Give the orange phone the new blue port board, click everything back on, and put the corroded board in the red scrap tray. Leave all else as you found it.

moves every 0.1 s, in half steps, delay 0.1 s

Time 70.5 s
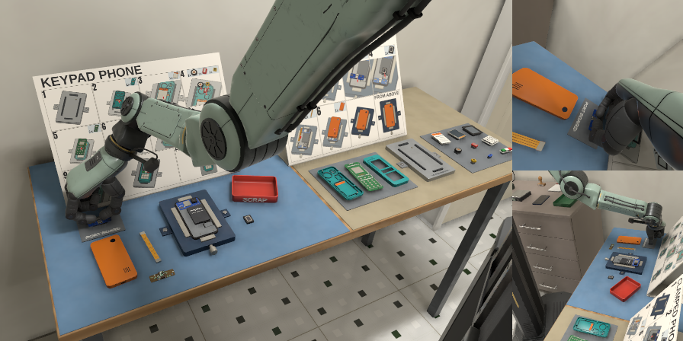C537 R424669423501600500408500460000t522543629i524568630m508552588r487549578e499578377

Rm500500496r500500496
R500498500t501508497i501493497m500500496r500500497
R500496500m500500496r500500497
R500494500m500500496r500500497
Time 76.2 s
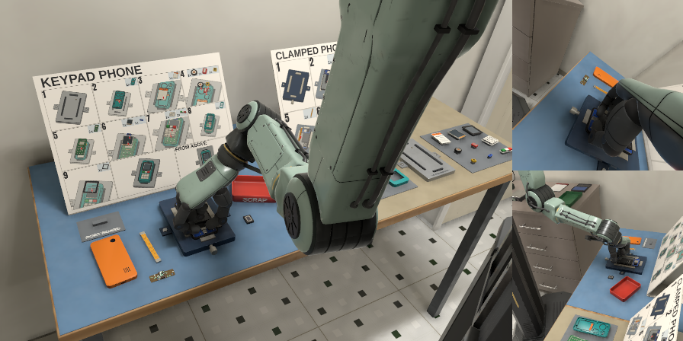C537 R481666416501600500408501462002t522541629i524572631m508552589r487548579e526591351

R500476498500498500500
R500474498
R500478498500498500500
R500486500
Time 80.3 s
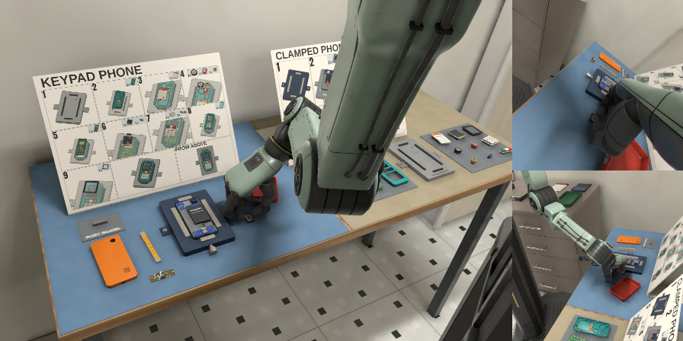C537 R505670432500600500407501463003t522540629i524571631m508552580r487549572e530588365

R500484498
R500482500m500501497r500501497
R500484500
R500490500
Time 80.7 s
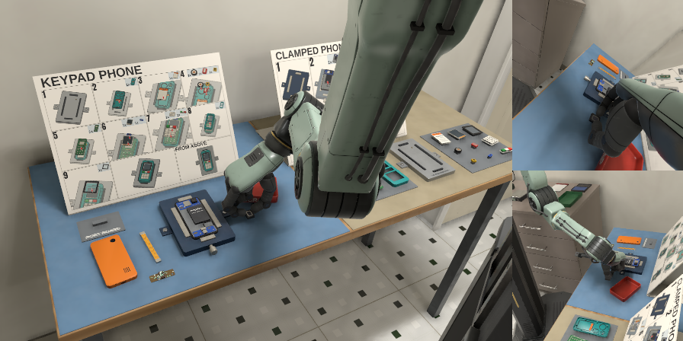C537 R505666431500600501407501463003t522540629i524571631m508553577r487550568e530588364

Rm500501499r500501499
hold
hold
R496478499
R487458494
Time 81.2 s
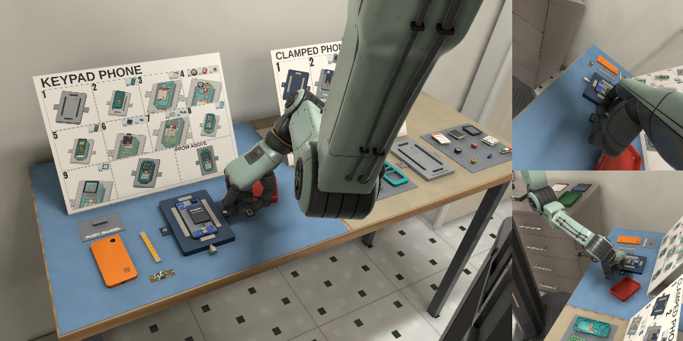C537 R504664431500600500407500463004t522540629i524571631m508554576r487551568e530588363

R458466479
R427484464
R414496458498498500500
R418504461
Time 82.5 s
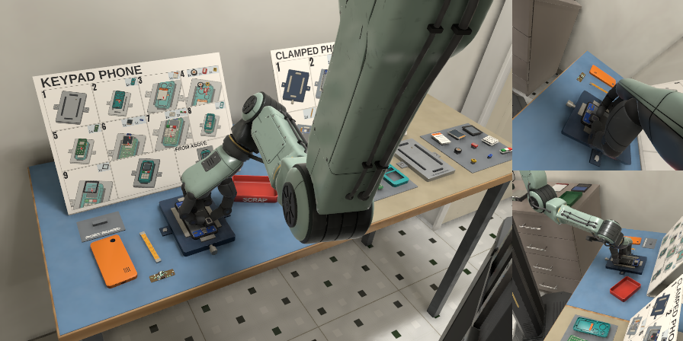C537 R483664421500600500407500462004t522540629i524571631m508554576r487551568e526590355

R502510498
R500510498
R500506500
hold
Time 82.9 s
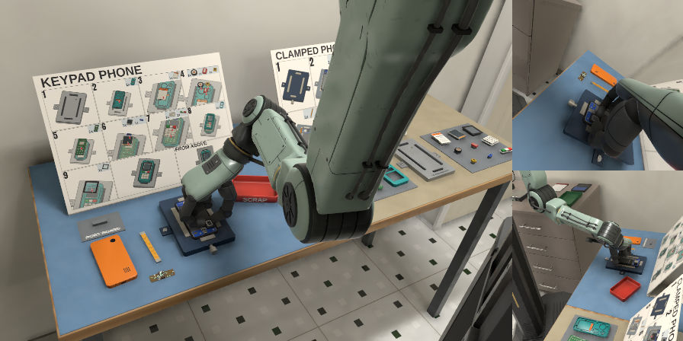C537 R483665421500600500407500462004t522540629i524571631m508554576r487551568e526590355

Rt500506497i501494497
R500500500t500502499i500498499
Rt500499500i500501500
hold
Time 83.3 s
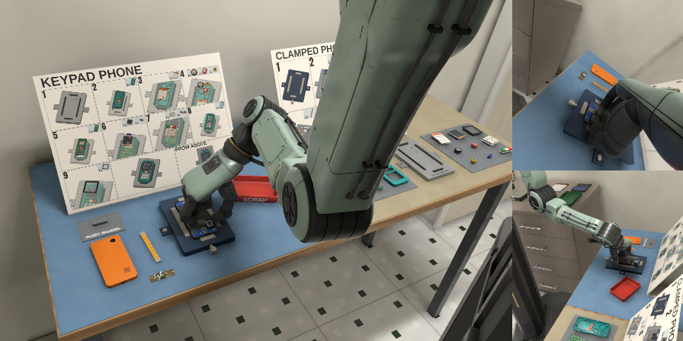C537 R483666421500600500407500462004t522540629i524571631m508554576r487551568e526590355

Rt500498500i500502500
Rt500497500i499504500m500499504r500499503
Rm500499507r500498507
Rt500499500m500500507r500497508
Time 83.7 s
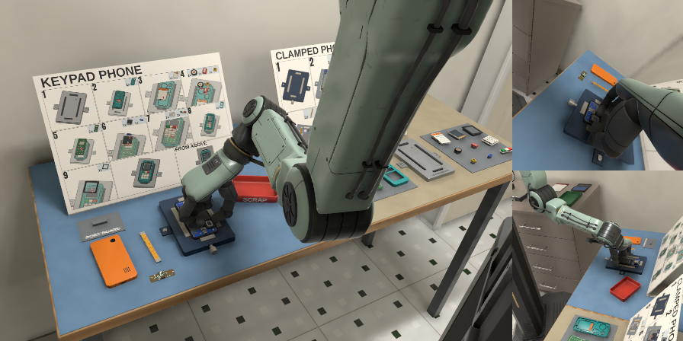C537 R483666421500600500407500462008t522537629i523575631m508553579r487550571e526590355

Rm500500507r500498508
Ri500500499m500500506
Rm500499505r500500503
Rm500500503
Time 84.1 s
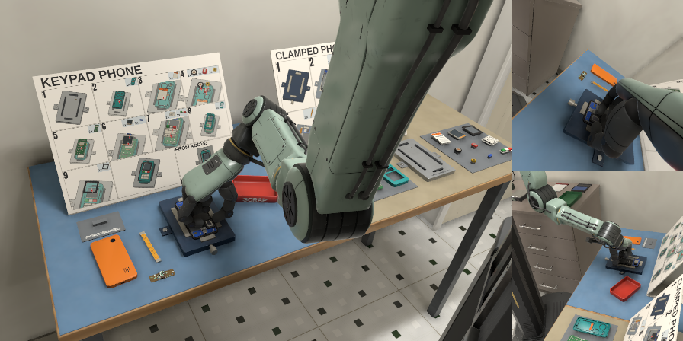C537 R483666421500600500407500462008t522537629i524576631m508553588r487548578e526590355

Rm500500502r500500501
R498498500500498500500
R495488495500496500500
R490482490500494500500
R485492486500490500500
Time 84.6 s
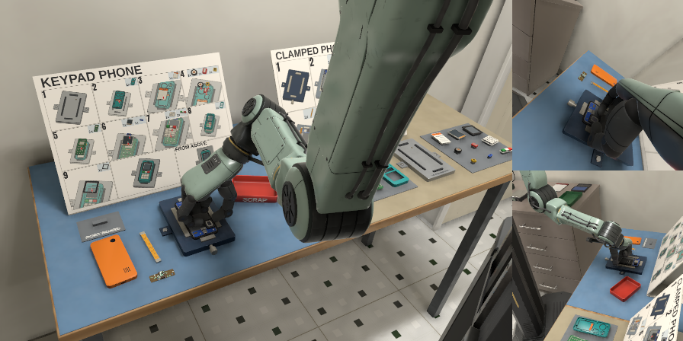C537 R482664420500600500408500460008t522537629i524576630m508553589r487548579e526590355

R485506486500490500500
R490512492500494500500
R497510496
R500510500
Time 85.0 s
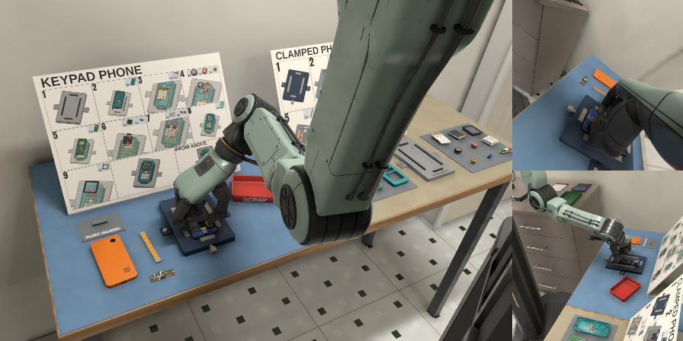C537 R480665418500600500411500455008t522537629i524576630m508553589r487548579e525590355

R500510500
R500512498
R500516498
R500520498
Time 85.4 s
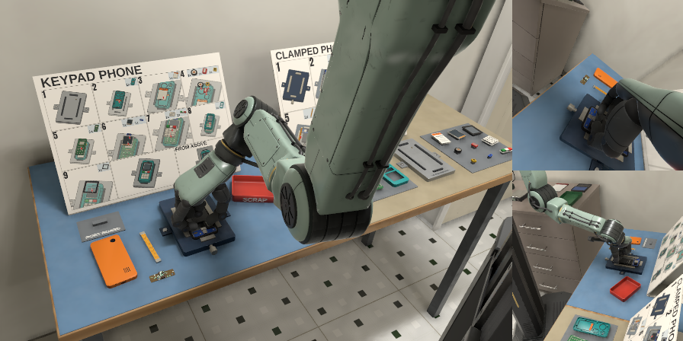C537 R480666418500600500411500455007t522538627i524576630m508553589r487548579e525590355

R498520498t500498502
R497520496
R497516496t499498504
R497508496
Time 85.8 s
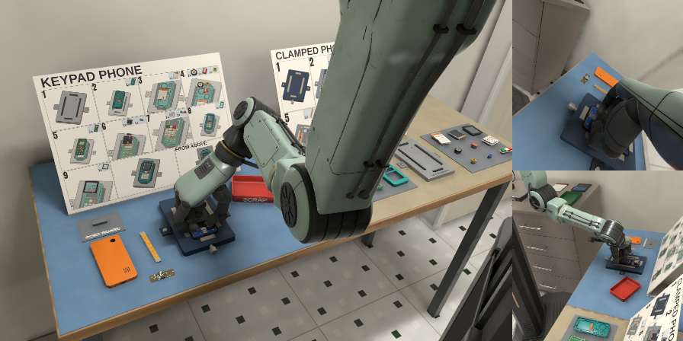C537 R480666418501600501411501455007t523538625i524576630m508553589r487548579e525590355

R499498496t499497505
R500488498t499497505
R500482498
R500486500t500500501
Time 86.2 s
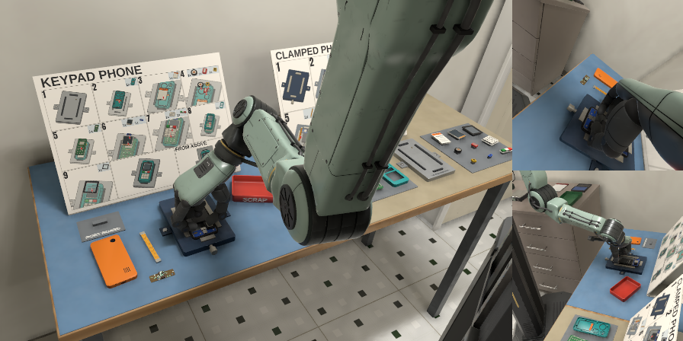C537 R480664418500600500411500455010t522535631i524576630m508553589r487548579e525590354

Rt500502498
R500500500
hold
R498498500t500501499i500498500
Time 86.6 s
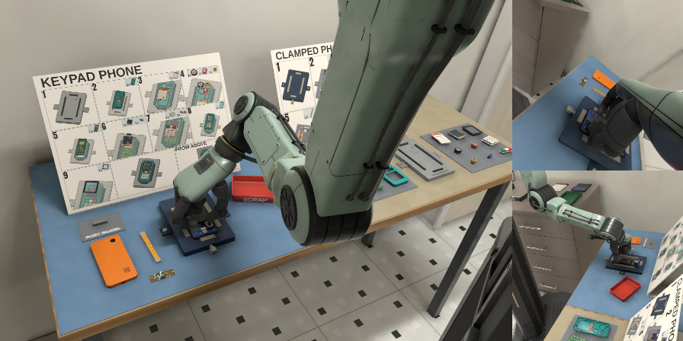C537 R480663418500600500411500455008t522537629i524576630m508553589r487548579e525590354

R492482499i500499500
R479468498t500501499i500498499m500500499
R453478496t501500500i500499500m500500501
R424494495500502500500t500503500i500498500
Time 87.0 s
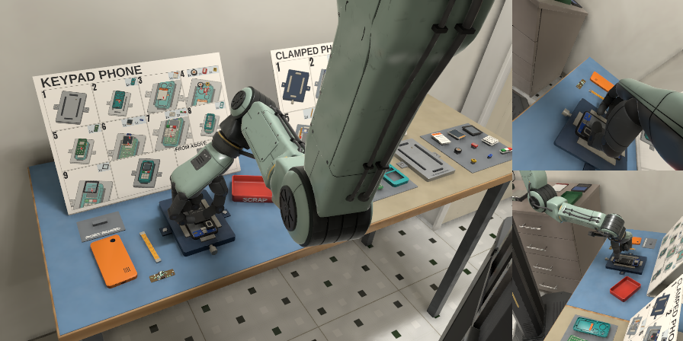C537 R474659417500600500411500455006t522538628i524574630m508553589r487548579e524590354

R410500493500504500500t500501499i500498499m499500500
R410502493t499500500i500499500
R413508493500504502500t500499500
R424516493t500502500i500498500m500500499r500500499
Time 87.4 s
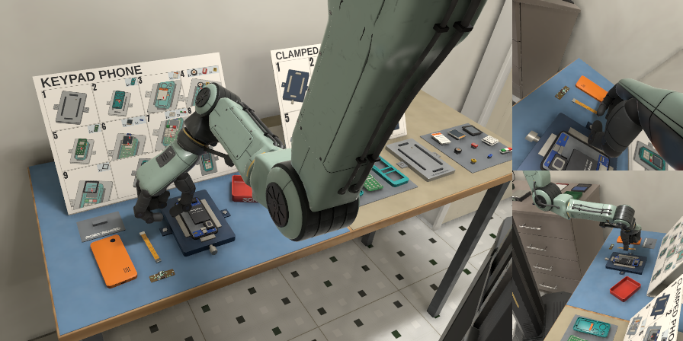C537 R457659416501600500410501457005t522539628i524573630m507553589r487548579e519589358

R455526496t500501500i500499500m501500501r500500501
R484530501r500500501
R498524500t501503499i501497499m500500499r500501499
R500510500t500501500i500500501m499500500r500501500
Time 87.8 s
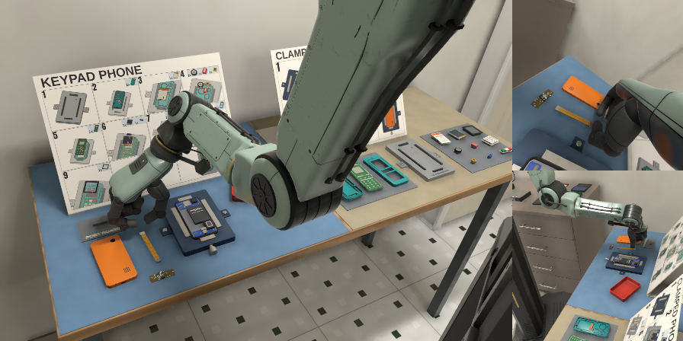C537 R449665416501600500409501458003t522540628i524572630m508552590r487548580e516588361

hold
Rt500499501i499502501m500500501r500500501
hold
hold
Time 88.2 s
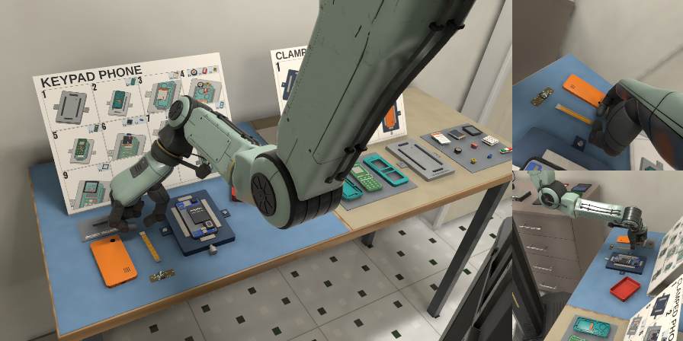C537 R449665415500600500409500458002t522541628i524572631m508552589r487549580e516588361

R500516500500490500500
R500530500500482500500
R500526500500488500500
R500518500
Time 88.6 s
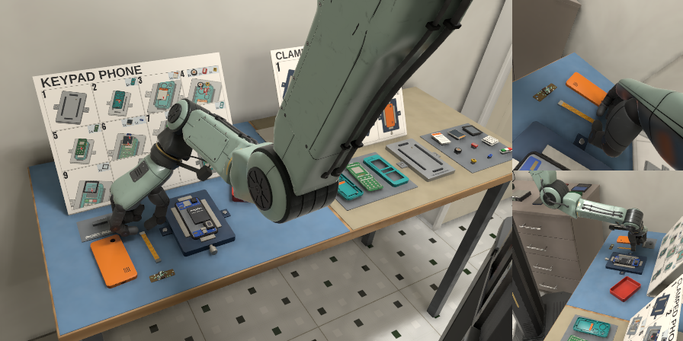C537 R449669415500600500413500451002t522541629i524572631m508552589r487549580e514587364

R500510500
hold
hold
Rt500502500i500498500
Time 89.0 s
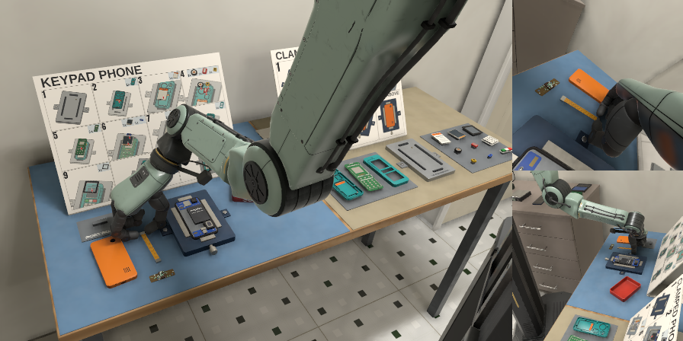C537 R449671416500600500413500451002t522541629i524572631m508552589r487549580e514587365

Rt500505500i501495500
Rt500505500i501495500
Rt500504500i501495500
Rt500499499i500499499
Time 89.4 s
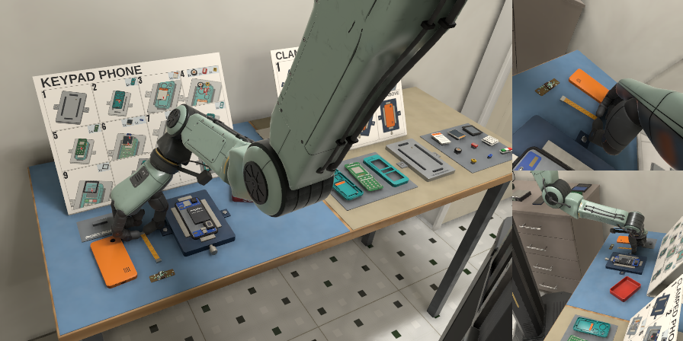C537 R449671416500600500413500451000t522544629i525569631m508552589r487549580e514587365

Rt500502498i500496498m500500498r500500498
Rt501505496i501494496m500500496r500500496
Rt501507497
Ri501493497m500500496r500500496
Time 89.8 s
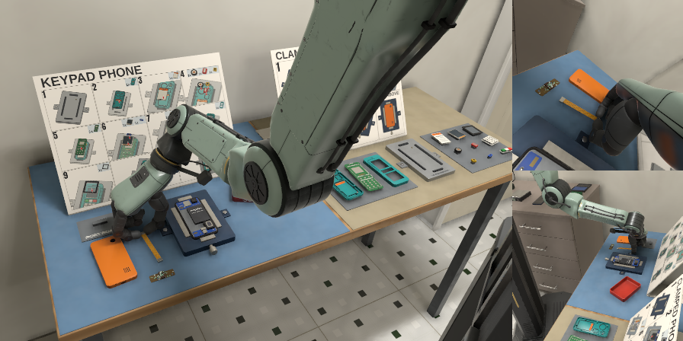C537 R449671416500600500413500451000t522543628i525568631m508553587r487549577e514587365

R500498500m500500496r500500497
R500496500m500500496r500500497
R500494500m500500496r500500497
R500492500
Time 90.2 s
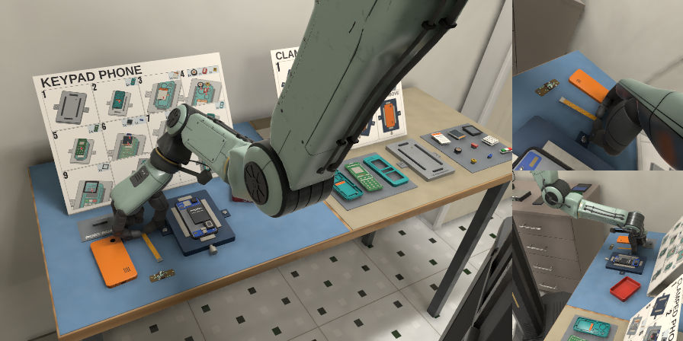C537 R449671416500600500413500451000t522543629i524568631m508553582r487549573e514587364

R500486500m500500496r500501497
R500482500
R500482500m500501497r500501497
R500484500
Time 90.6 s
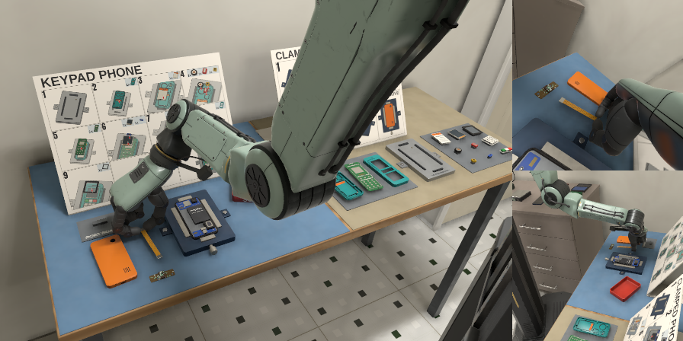C537 R449667416500600500413500451000t522543629i524568631m508553578r487550570e515587363

R500490500m500501498r500501498
hold
hold
R503476504
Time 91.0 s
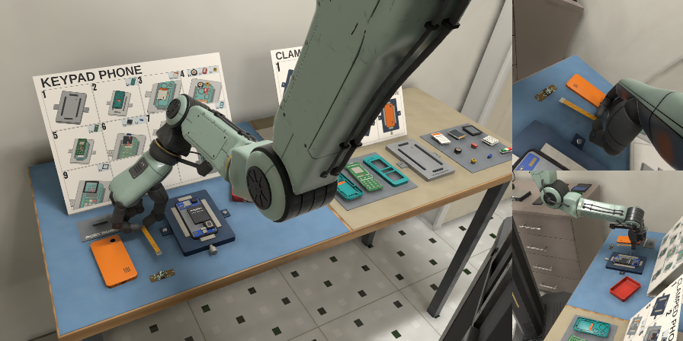C537 R449666415500600500413500451000t522543629i524568631m508554576r487551568e515587363

R512456512
R538466534498506500500
R563486556496512499500
R573496569496514499500
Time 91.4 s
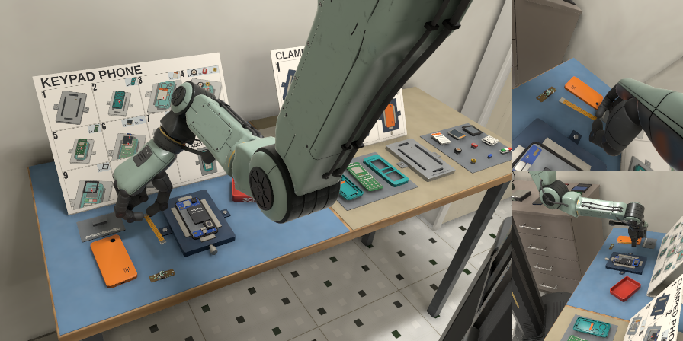C537 R454659421500600500412500453000t522543629i524568631m508554575r487551568e517587365

R569504567496514501500
R546518545498510500500
R522528521
R507524505
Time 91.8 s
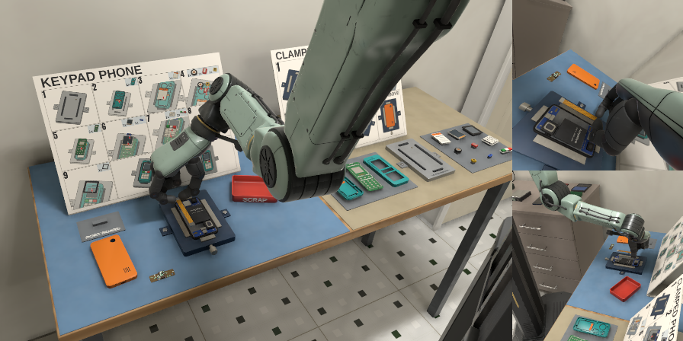C537 R467661433499600497408498461000t522543629i524568631m508554575r487551568e519585371

R502512502
hold
R500500500
hold
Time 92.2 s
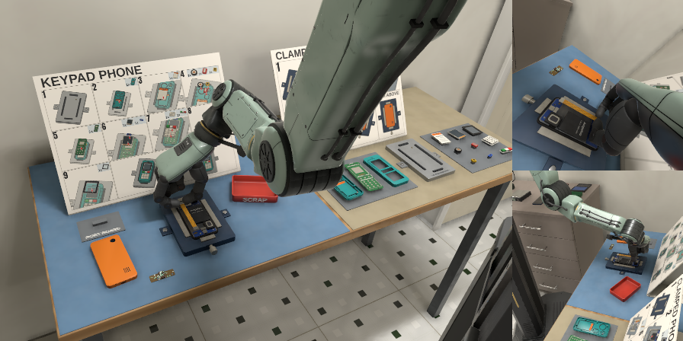C537 R467664433499600497408498461000t522543629i524568631m508554575r487551568e519585372

hold
R500504500
R500510500500502500500
R502510500
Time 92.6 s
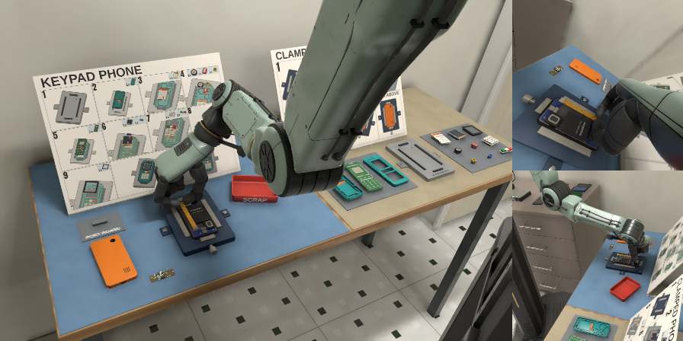C537 R467665433499600497408498462000t522543629i524568631m508554575r487551568e519585372

R502506500
R500504500
Rt501505498i501495497r500501500
Rt500502499i500498499r500501500
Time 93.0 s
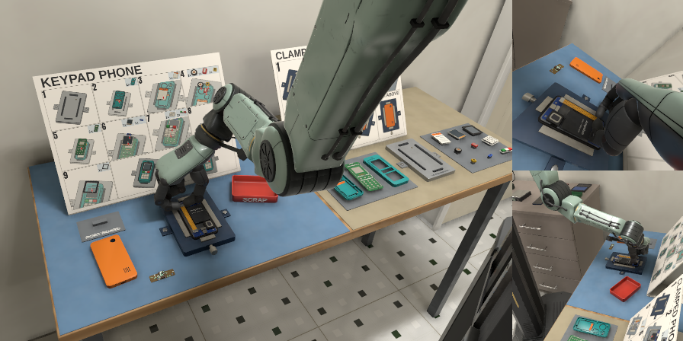C537 R467666433499600497408498462000t522543629i524568631m508554575r487551568e519585372

Rt500499500i500501500r500499500
Rr500499500
Rt500498500i500501500
Ri500502500
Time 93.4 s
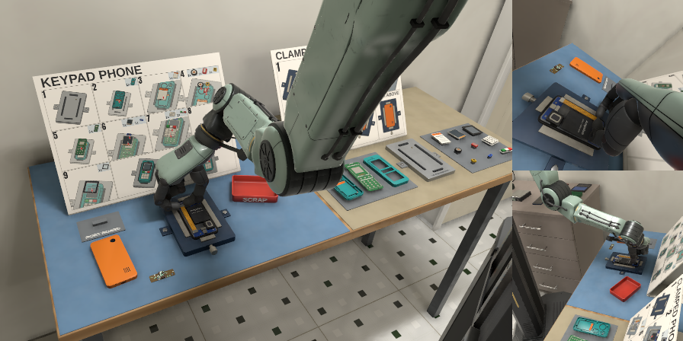C537 R467666433499600498408498462000t522543628i524569631m508554575r487551568e519585372

Rt500496501i500503500
Rt500496501
Rt500495501
R500500500
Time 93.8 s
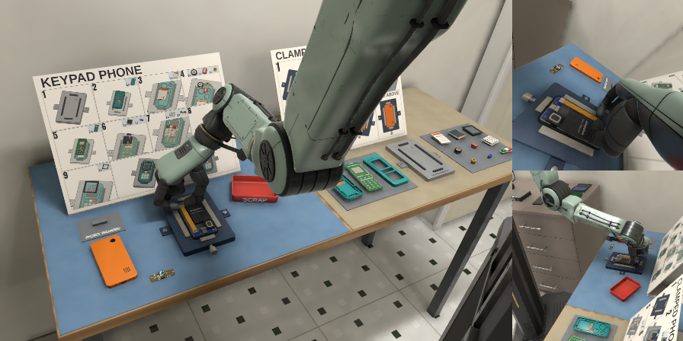C537 R467666433499600498408499462003t522540628i524572631m508554575r487551568e519585372

hold
hold
R501488494
R503480483502498500500
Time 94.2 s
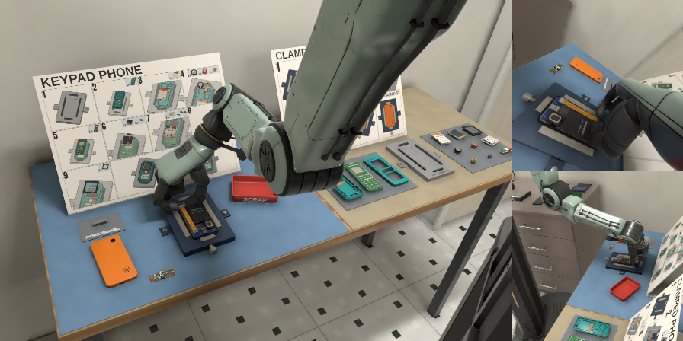C537 R467665432499600497408499462006t522537629i524572631m508554575r487551568e519585371

R506486464504492499500t500502500i500501499m500499505r500499504
R507496448502490500500t500503500m500499507r500499506
R507506456502492498500m500501508r500500508
R505512473502494498500m500500507r500499507
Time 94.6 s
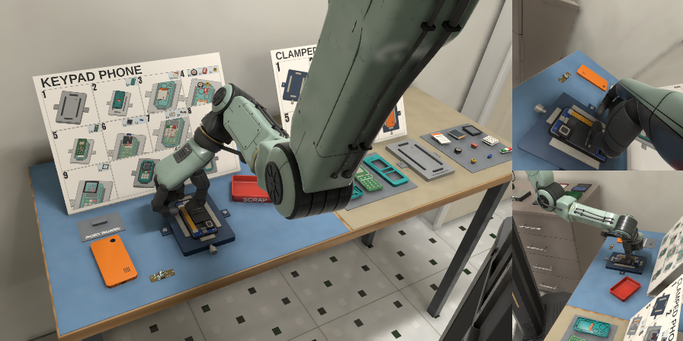C537 R469663424500600500410500457004t522540629i524572630m508553582r487550573e521588362

R502512489m500500506r500499506
R499510496m500499505
R500508500m500500502
R500508500m500500502
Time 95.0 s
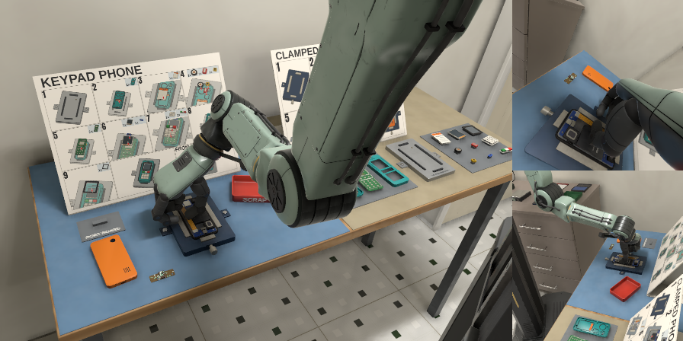C537 R469665422501600500410501455003t522540628i524573630m508553588r487549579e521588361

R500512498
R500514498t500500501
R498516498
R498518498
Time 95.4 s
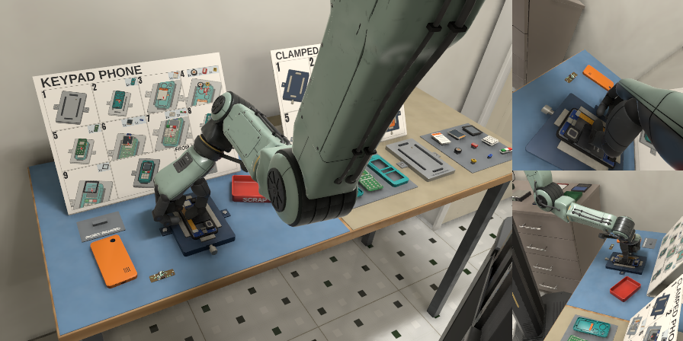C537 R469666422501600501410501456002t522541627i524573630m508553590r487549579e521588362

Rt500499503
hold
R497506496t499499504
R497496496t499499505
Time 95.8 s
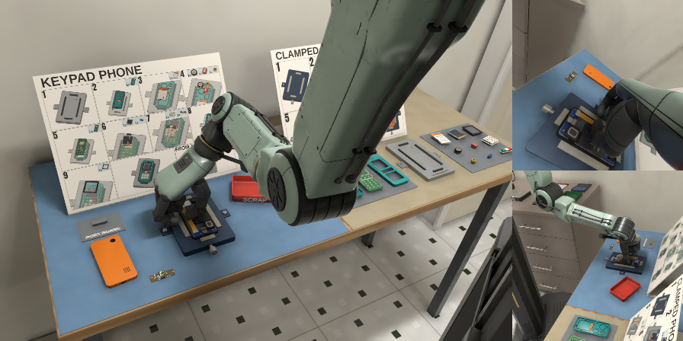C537 R469666422501600501410501455003t522541628i524573630m508553590r487549579e521588362

R498490498
R500486498
R500488500
R500494500t500500498
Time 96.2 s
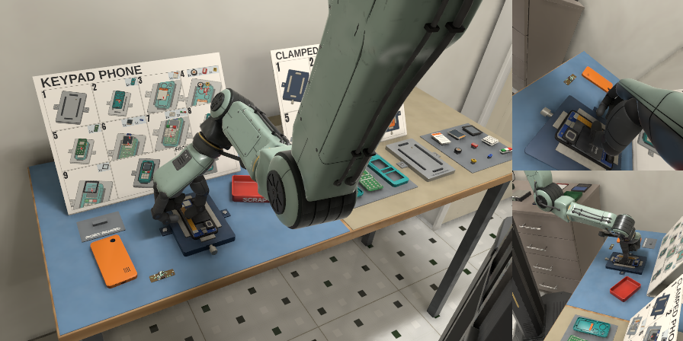C537 R469664422501600500410501455003t522540631i524573630m508553590r487549579e521589361

hold
hold
R491482493498500500500t500499499i499501500
R477466482494500499500t500495499i499505500
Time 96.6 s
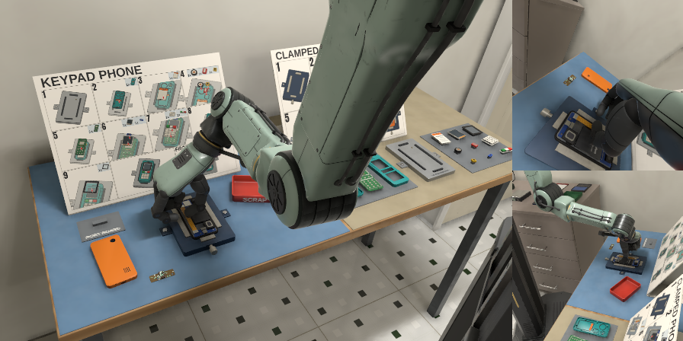C537 R468662421501600500410500455004t522540629i524573630m508553590r487549579e521589360

R453476462489500494500t501492500i499508500
R432494445484500491500t501489500i499510500
R422500438482500491500t500489501i499511500
R422500436483500493500t499489502i498511502
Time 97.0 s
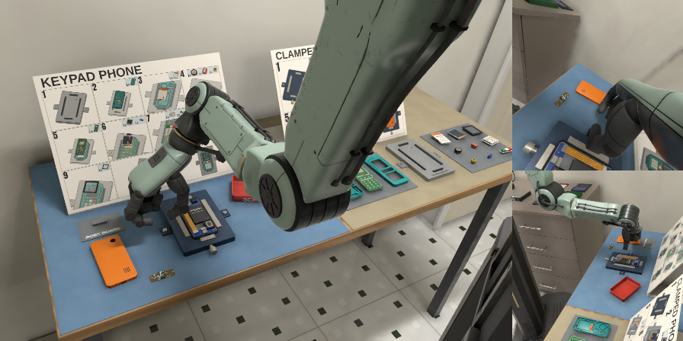C537 R453659408508599488411501455023t522527629i523586631m508553590r487549579e517588360

R422500436483500493500t497490506i497510507
R427502442483500495500t497494506
R448516458487500496500t498497504i499503504
R474528478494500499500t500498502
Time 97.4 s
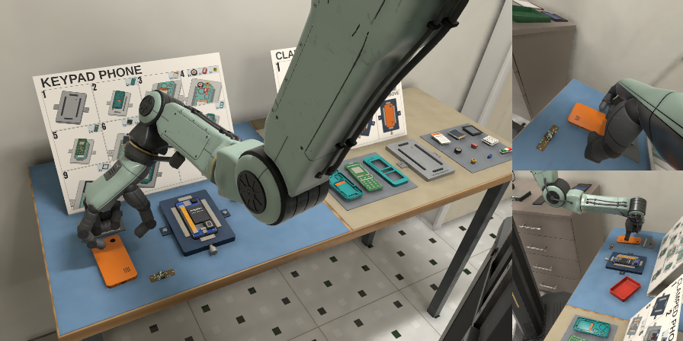C537 R441660398513597478411502455035t519519635i520594637m508553590r487549579e510587362

R491522493
R498510498
hold
hold
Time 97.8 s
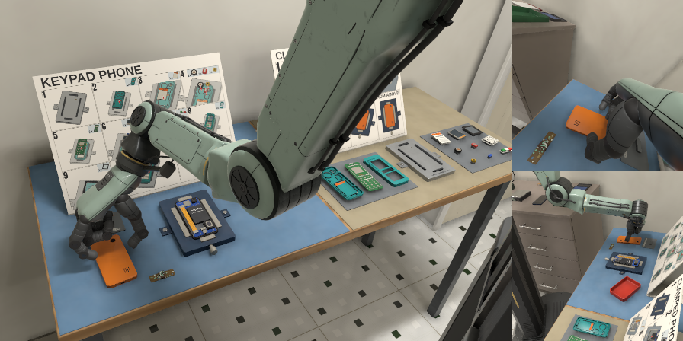C537 R439663396512597477411501455036t520518636i520594637m508553590r487549579e509586363

hold
R498516498498494500500
R495530495498488500500
R495528497
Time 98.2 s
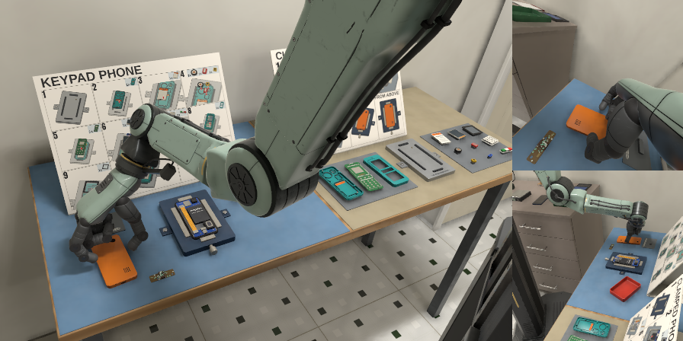C537 R439667396513596477413500451036t520518636i520594637m508553590r487549579e507585365

R498518500500496500500
hold
hold
R502500498t501503496i501498497
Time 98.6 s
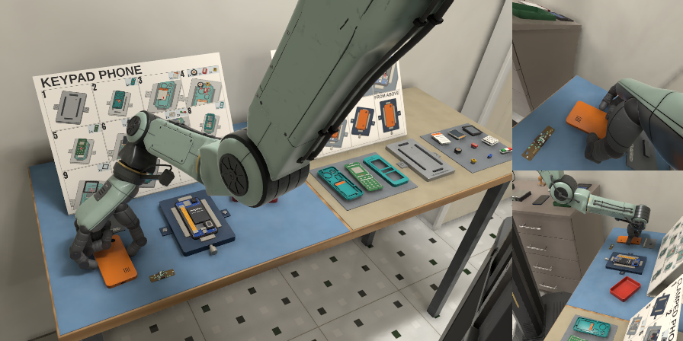C537 R439669396513596477414500449036t520518636i520594637m508553590r487549579e506584367

Rt502506493i502495493
hold
Rt501504496i501496496
Rt499500502i500497501
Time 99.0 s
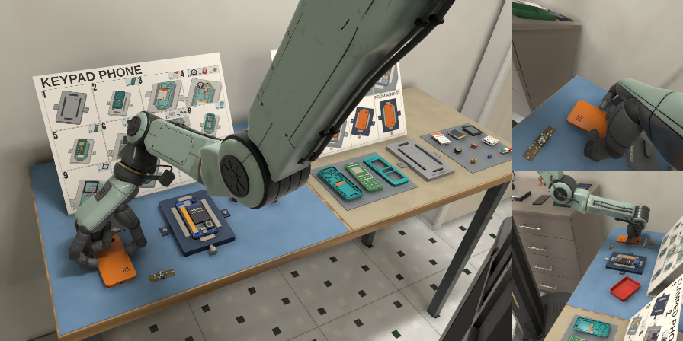C537 R439669396513596477414500449031t523522630i522592631m508553590r487549579e506584366

Rt498503502i500493500m500500497r500500498
Rt499507501i501490499m500499496r500500496
Rt500510499i501491498
Rt501511497i502491497m500500496r500500497
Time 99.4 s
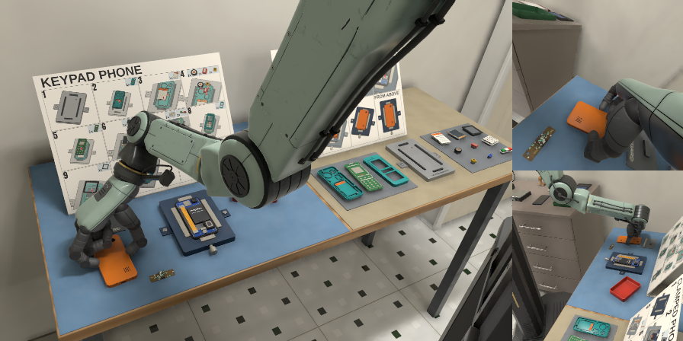C537 R439669396513596477414500449031t521521633i521590633m508552586r487549576e506584366

Rm500500496r500500497
Rm500500496r500500497
Rm500500496r500500497
R500498500i501490497m500500496r500501497
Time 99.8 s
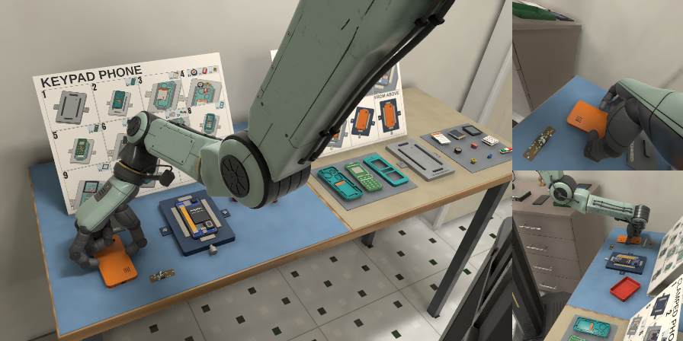C537 R439669396513596477414500449031t522522632i522591633m508552581r487549572e506584366

hold
R500498500m500500497r500501497
hold
R500498500m500501498r500501498
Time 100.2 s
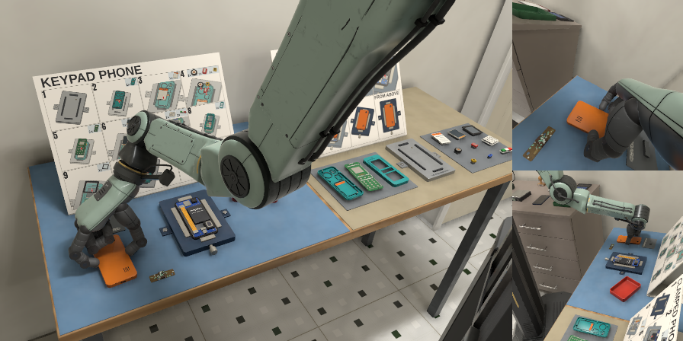C537 R439669396513596477414500449031t522522632i522591633m508552577r487550569e506585366

R500494500
R500492500m500501499r499502499
R500488500
R500484500
